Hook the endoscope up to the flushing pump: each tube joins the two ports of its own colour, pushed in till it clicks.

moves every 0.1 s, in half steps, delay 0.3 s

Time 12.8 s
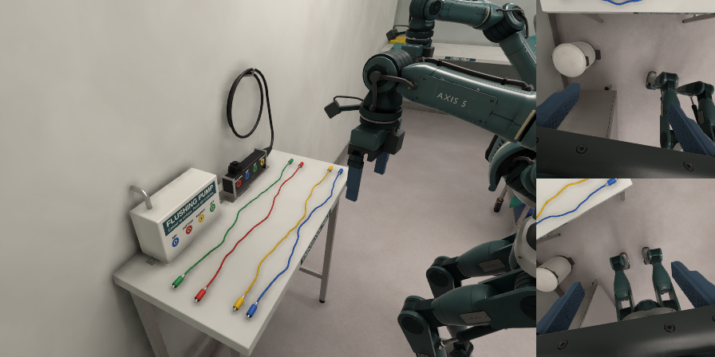C533 R600574481501600500566499575110e671532504 L544587376499600501566500575110e600545327

hold
B501501501
B503504502
B506509504
B508514506
B511518509
B513522511
B516526512
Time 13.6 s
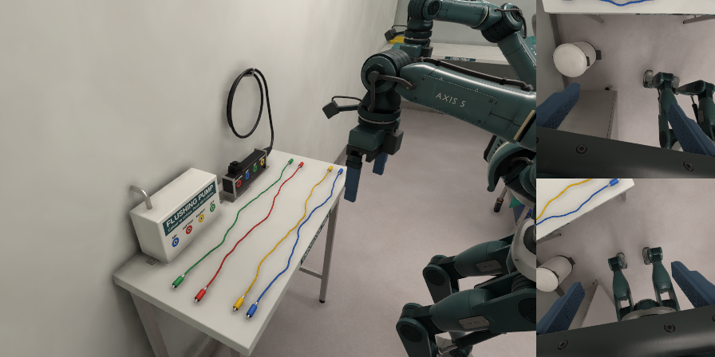C533 R597574480501600500565500576110e666532503 L542587374499600501565500576110e597545325

B518529514
B519531515
B520533516
B521535517
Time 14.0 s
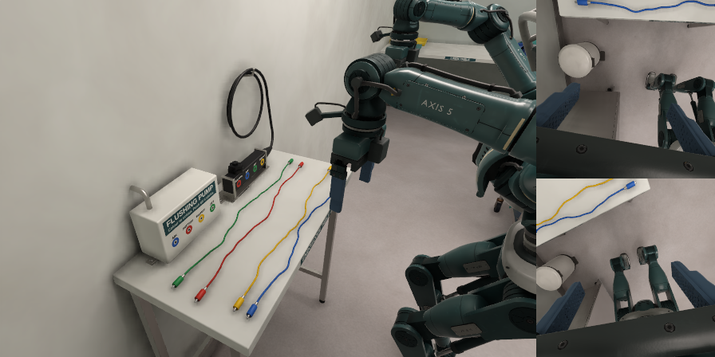C533 R583574473501600500562500578110e650532498 L532587365499600501562500578110e588545318

B522537518
B523538518
B523538518
B522537517
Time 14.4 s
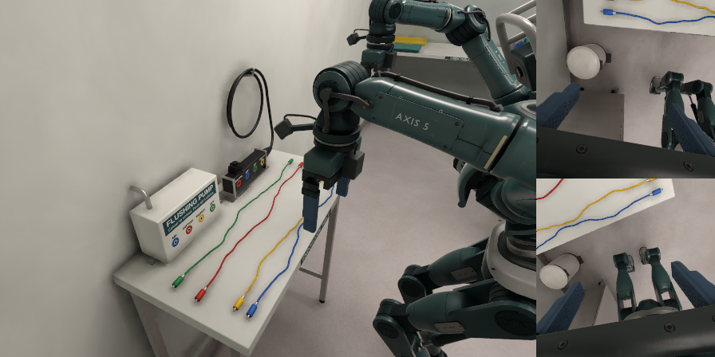C533 R564574462501600500558500581110e629532491 L518587352499600501558500581110e577545308

B521535517
B521534517
B520532516
B518529514
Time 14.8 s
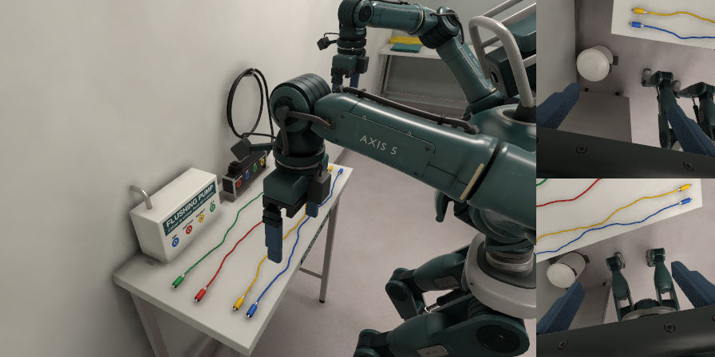C533 R543574449501600500554499584110e607532482 L503587337499600501554500584110e564545296

B516526512
B514523511
B512519509
B509515507
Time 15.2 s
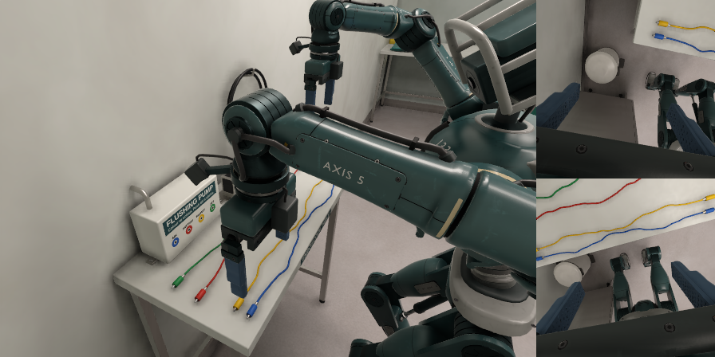C533 R526574438501600500550499587110e589532473 L492587324499600501550500587110e555545286

B506511505
B504506503
hold
hold
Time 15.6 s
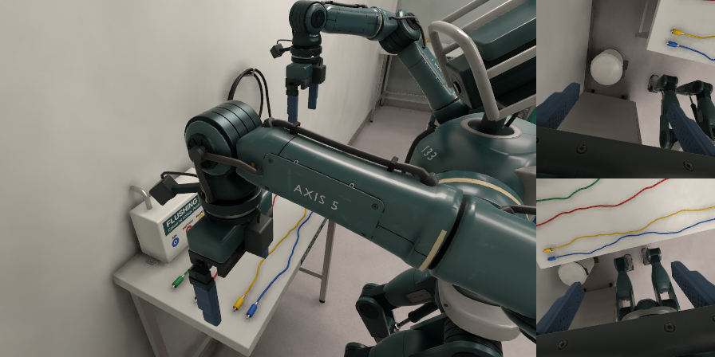C533 R517574431501600500547499588110e580532469 L485587316499600501547500588110e550545281

hold
hold
hold
hold
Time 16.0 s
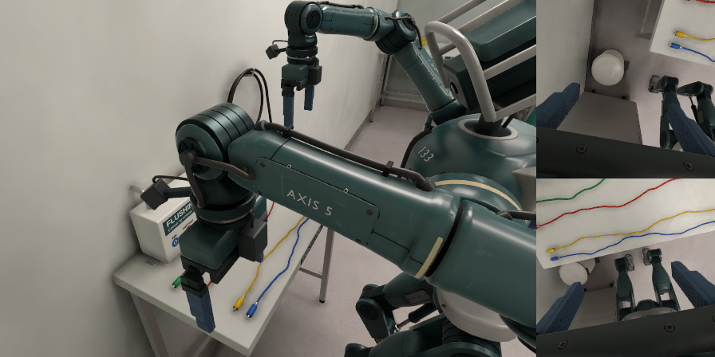C533 R516574430501600500547500588110e579532468 L485587316499600501547500588110e550545280

hold
hold
L498504496502498499500
L498510490504492498500
L496518484506484498500e498524486
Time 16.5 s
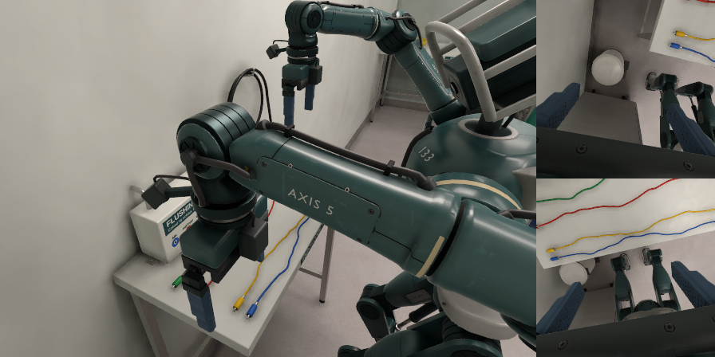C533 R516574430501600500547500588110e579532468 L485587315499600501547500588110e550545280

L493526479507476497500e495536478
L492538475508470494500e494546474
L491550473510464493500e489556474
L489562479511460489500e485566476
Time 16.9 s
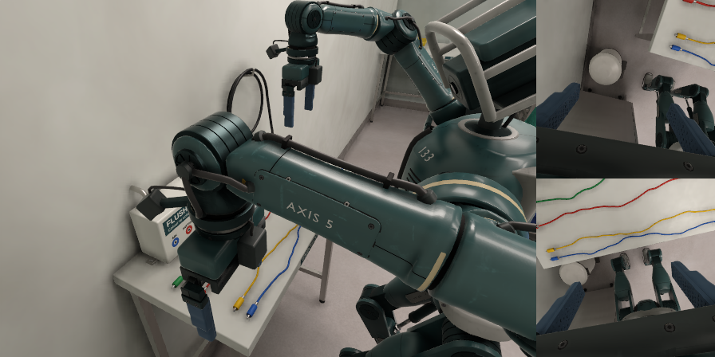C533 R516574430501600500547500588110e579532468 L484590313500600504539496592110e549550277

L486570488510458487500e476574480
L483580501508456483500e470580485
L480586515507456482500e460584493
L478588531504458479500e450588504
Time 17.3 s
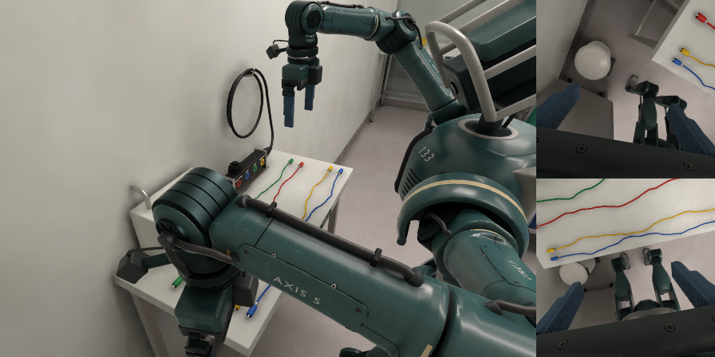C533 R516574430501600500547500588110e579532468 L482602308505599513512487598110e546564272

L475586550500462478500e440582517
L472582568495464478500
Re502500499 L472572583490466481500e428566546
L471560597483470485500e424550556
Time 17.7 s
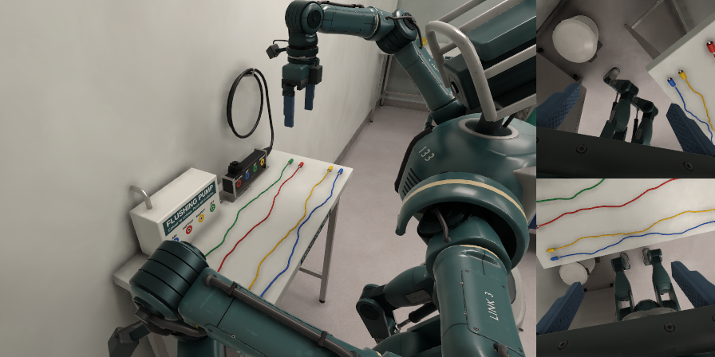C533 R516574430501600500547500588110e579532469 L477621314515597520478483596110e535583273

L470542604477474492500e422534568
L471530606471476497500e422518578
L472516603467476505500e426500586
L473506600466476512500e433488589
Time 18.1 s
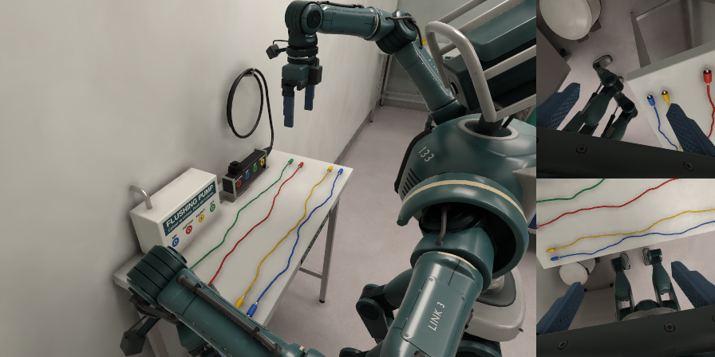C533 R516574430501600500547499588110e579532468 L470635333523596515454497589110e518594286

L475500591465474519500e442480590
L478492581464474524500e452472588
L478484570467476529500e464466578
L477478560471478534500e473462574
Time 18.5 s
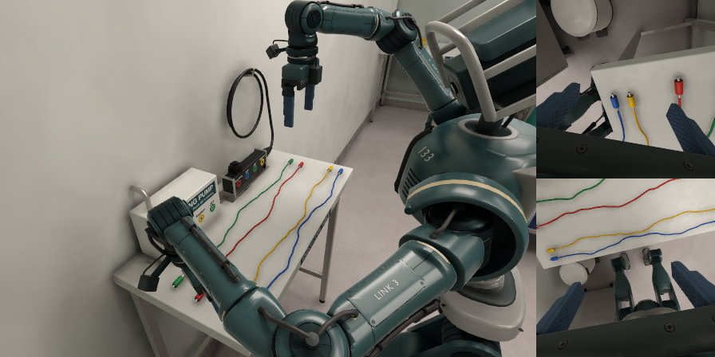C533 R516574430501600500547499588110e579532468 L464638356516598493438516577110e503593305

L478474551475482534500e481458567
L479470544479484533500e486462560
L482470534483486531500e492466549
L485474526488488527500e497468538
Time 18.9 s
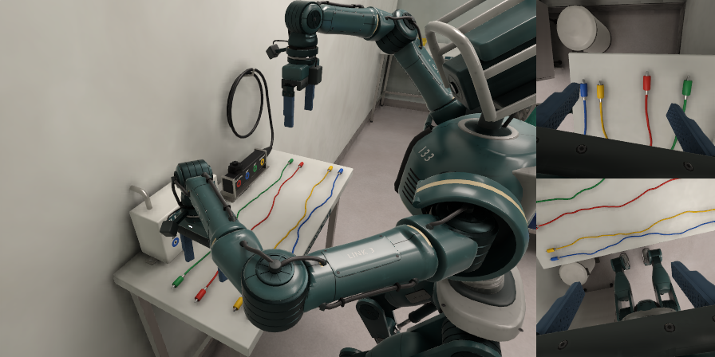C533 R516574430501600500547499588110e579531468 L459633371496595471421516560110e497584322

L488480518492490521500e499476529
L492486512495494513500
L498494505497498508500
hold
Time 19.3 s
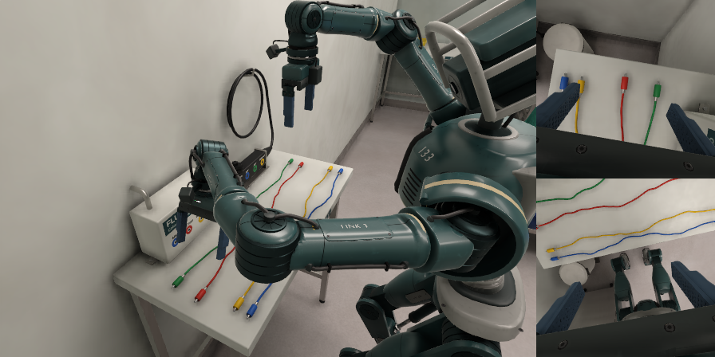C533 R516574430501600500547499588110e579532468 L455627378479588458413503550110e496577331

hold
hold
R501510519503508501460 L496504502502500499460
R501518539505516502460 L495508504500500500460e500492506
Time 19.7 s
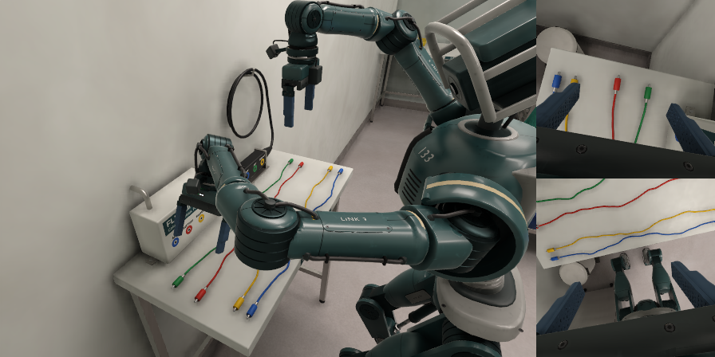C533 R516574430501600500547500588110e579532468 L455626379476586456412500548110e496577332

R503528559510526502460 L493510505499500498460e500488511
R504534572512532503460 L492510506500500500460e500490511
R504536576512534503460 L491514504500500500460
R505536578512532503460 L490514507500500500460
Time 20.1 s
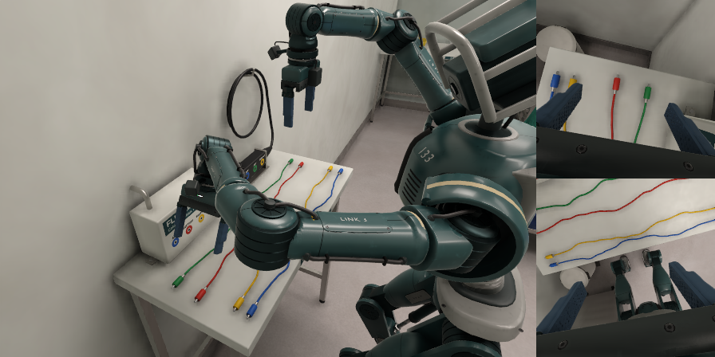C533 R516577436500600503554498584096e582532472 L454627379476586456412500548096e496576334

R503536579512532503461 L490514507500500500461
R503536579512534503500e518502523 L490512507
R505536578512534503500e517500519 L491512504
R506536576512534503500e514504518 L491514504
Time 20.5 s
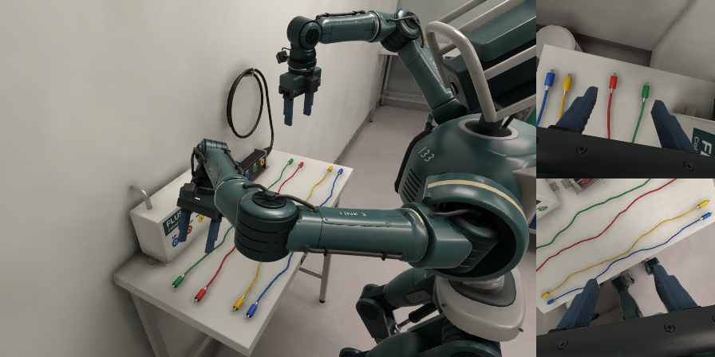C533 R517585453499599513574492567060e586533479 L452630380476586456412500548060e495576336

R506536576512534503500e509512522 L489514505
R505536578512534503500e505522533 L490514507
R505536578512532503500e502528536 L490512507
R507536577512532503500e500532537 L491512504
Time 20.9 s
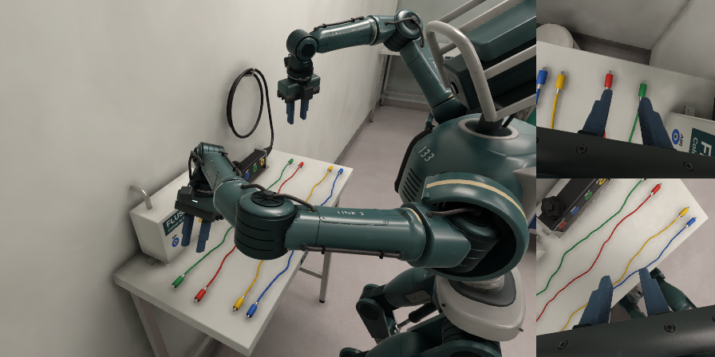C533 R518593470501598522589489545034e589534484 L450632381476587456412500548034e495578338

R506536576512534503500e501534532 L491514504
R506536576512534503500e499536533 L489514505
R504538576512534503500e498532527 L490514507
R503540575513532505500e495534524 L490512507
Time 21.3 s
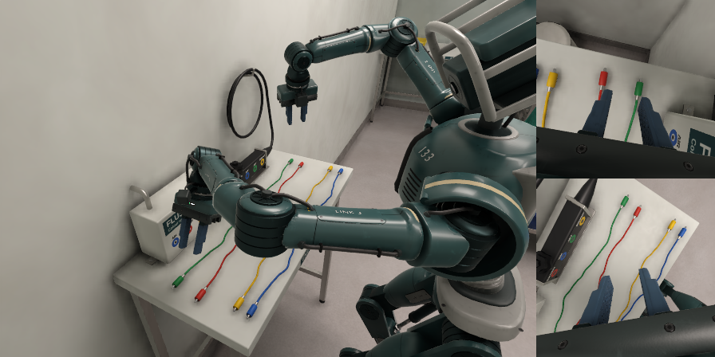C533 R519601487505595530597489520034e589541492 L447635383476587456412500548034e495579340

R504544570512532503500e492540523 L491514504
R502550566512534503500e488546523 L491512504
R499556564512534503500e482548519 L490512507
R496560558512532503500e479544511 L490514507
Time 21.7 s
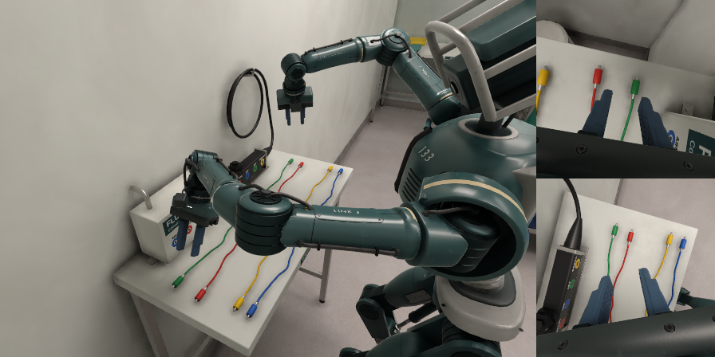C533 R520610504511592537599491493034e588549497 L445638384476587456412500548034e495581343

R494564548513532505500e472546505 L491514504
R491568541513532505500e471554504 L491514504
R486578534510524502500e467560499 L490512507
R483584527505516502500 L490512507
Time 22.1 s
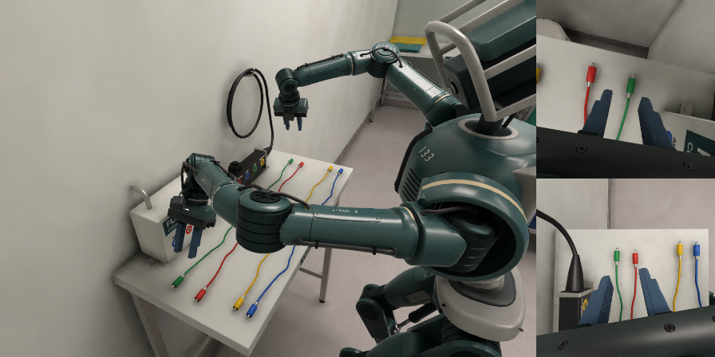C533 R520623517519589542594495467034e583559500 L443641385476587456412500548034e494583345

R485570515 L493510503
R488548507e485542500 L494508502
R494524502e495528504
R499508503500500500500
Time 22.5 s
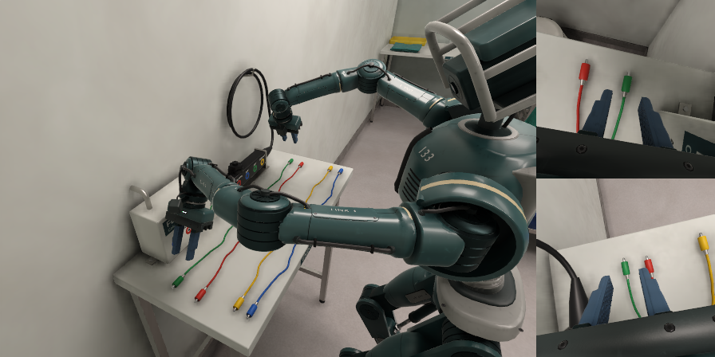C533 R517640524524587543588500452034e576572499 L441644386476587456412500548034e495585348

hold
R499498498
hold
hold
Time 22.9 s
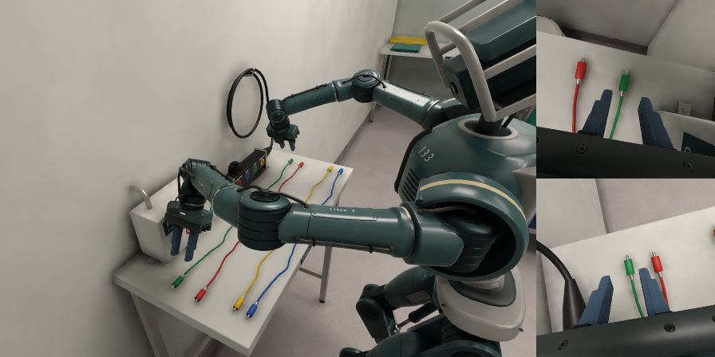C533 R516645525524587543588500452034e575575500 L440645387476587456412500548034e495585348

R505518507 L495510489
R510536513 L488524477
R513548516 L486536473500498500500
R513550516 L490540476
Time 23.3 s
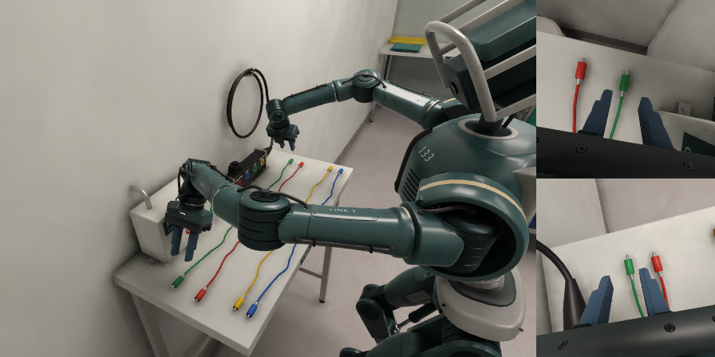C533 R516645525524587543588500452034e575576500 L440645386476587456412500548034e495585348

R510554513 L492544482
R505554507 L495544487
R501540502 L498536494
R500522500 L499522498
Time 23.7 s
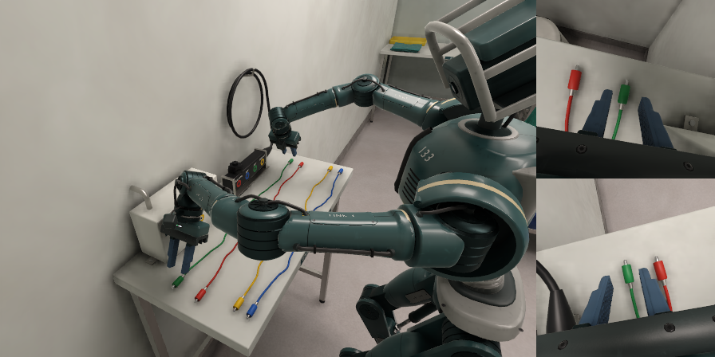C533 R519655528524587543588500452034e576582502 L438653381476587456412500547034e494590346

R500508500 L501508502
R500504500
hold
R500500500
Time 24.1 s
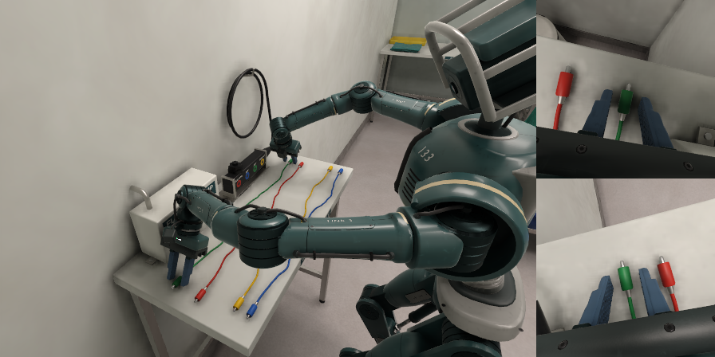C533 R519663529524587543588500452034e576586501 L437659380476587456412500547034e495593346

R500500500502500499490 L499500498500500500490
R501504502 L498504496
R502506504500500500500 L498510494
R503506503
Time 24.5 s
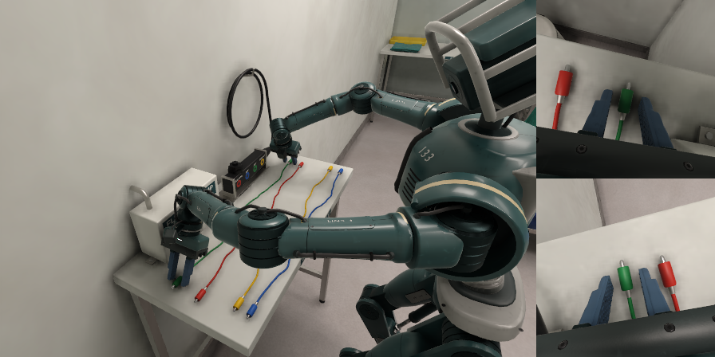C533 R519663529524587543588500452033e575586501 L437659380476587456412500547033e495593346

L498506496
hold
R502506504500500500476 L498506496500500500476
hold
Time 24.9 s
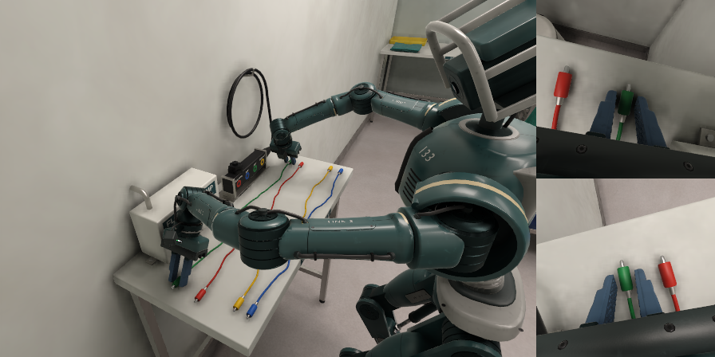C533 R519663529524587544588500452024e575586501 L437660379476587456412500547024e495593346

hold
hold
hold
hold
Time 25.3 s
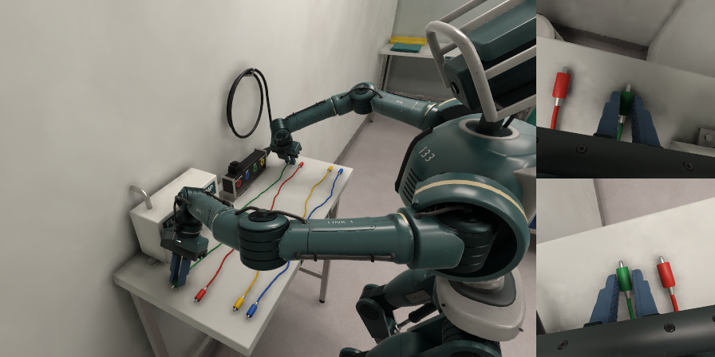C533 R520663529524587544588500452014e576586501 L437660379476587457412499548013e494593345

R501484497500498500500e505480502 L505482502
R500462494500492500500 L509458507499504498500e497470493
R499448492500480500500 L510440513500516500500
R498450490500470500500 L511440515500530500500
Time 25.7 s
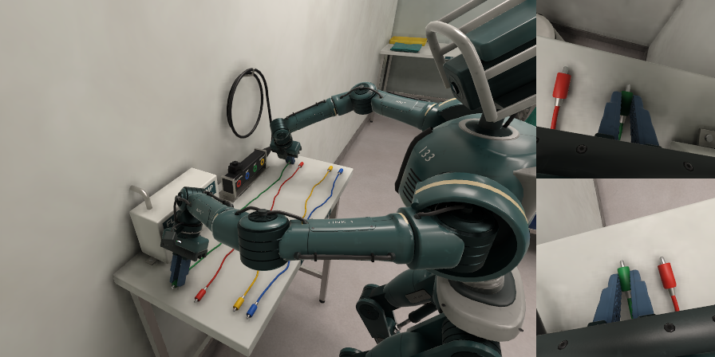C533 R520662529524587544588500453013e576585501 L437659379476587456412500548013e494592345

R495452489500464500500 L510444519500536500500
R492454486500464500500 L515446524500538500500
R490456482500464500500e524464510 L517450530502538499500
R491458480502462499500e520464507 L519456535502538499500
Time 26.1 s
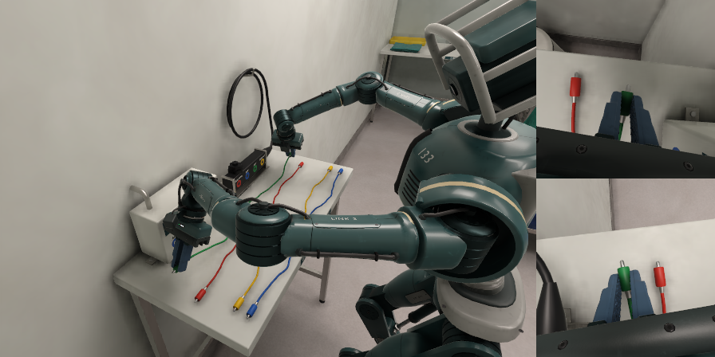C533 R519651527514587548596500472013e582576505 L439646383468586461423500564013e494584340

R489462474500462500500 L524462542500538500500
R487466469500464500500 L526470546500536500500
R483470464500464500500 L528476551502536499500
R482476462500464500500 L529484553502538499500
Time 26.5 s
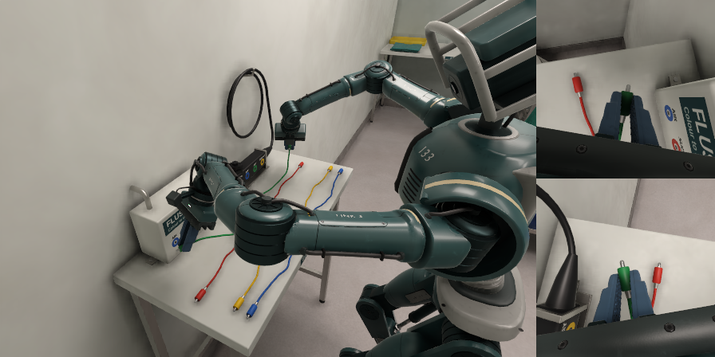C533 R517642522500587550600500500013e587569507 L444636390458586472445500583013e495578336

R480484458500464500500 L530490555500538500500e501490508
R479488455500464500500 L530496557500538500500e501490513
R478494453500462500500 L532500556502538499500e500494515
R478502453500462500500 L532502556502536499500
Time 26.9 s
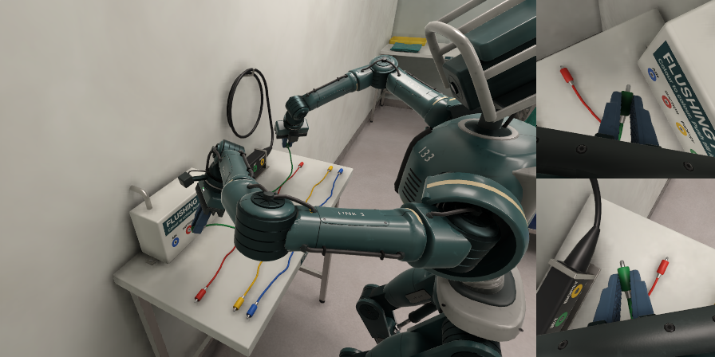C533 R513637514486587548596500527013e590566507 L450632402452587485470500595013e495576337

R478506453500464500500e494498496 L530504557502536499500
R478510453500464500500e494498496 L530508557500538500500
R477512456500462500500e492502497 L530510555500538500500
R476518458500462500500 L530514555502538499500
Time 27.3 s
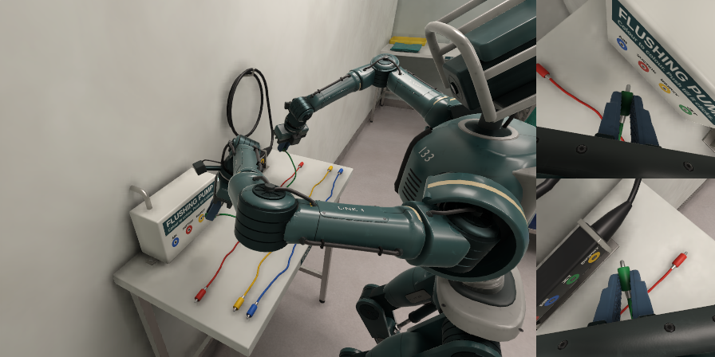C533 R508637503473587542584500554013e589565507 L457632414450587499498500600013e495576340

R475524463500464500500 L528520556502538499500
R477530466500464500500 L523528553503536501500
R478538474498464501500 L515538546503534501500
R479542485498466501500 L507548538502530499500
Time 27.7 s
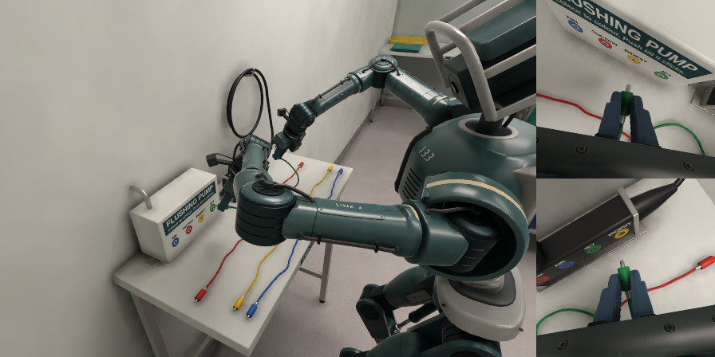C533 R503640494462586533566500575013e587567506 L463636427452587513528500596013e495577344

R483544496500480500500 L499552524500518500500
R488542503500494500500 L492546512e500518511
R492526501 L493526505
L498508501500500500500
